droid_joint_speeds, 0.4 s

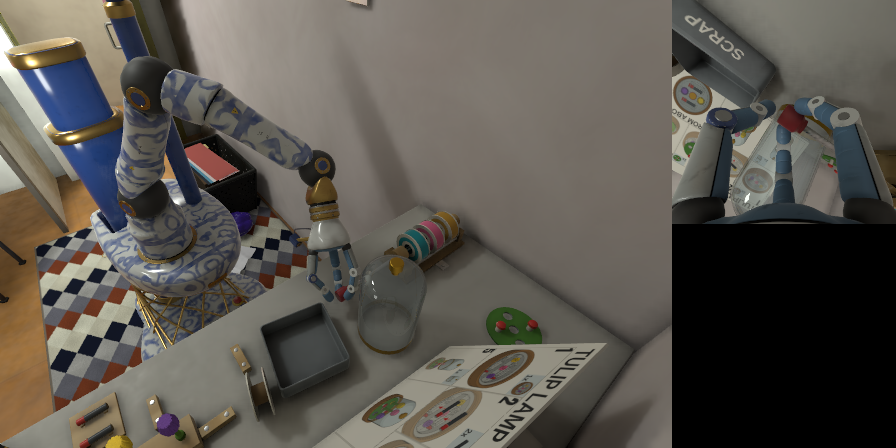R joints -20 24 14 101 -59 52 -4, 593 139 49, 56 -37 -74, 36 91 -18, 26, tips 0 -19 147, 19 11 148, -19 10 148. Torso joints 288. Camera 863 -148 611, -50 53 -69, 73 68 -1

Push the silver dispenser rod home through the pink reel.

[0.00, 0.00, 0.00, 0.00, 0.00, 0.00, 0.00, 0.96, 0.000, 0.008, -0.010, -0.018, -0.011, -0.017, 0.018, -0.010, -0.017, 0.000]
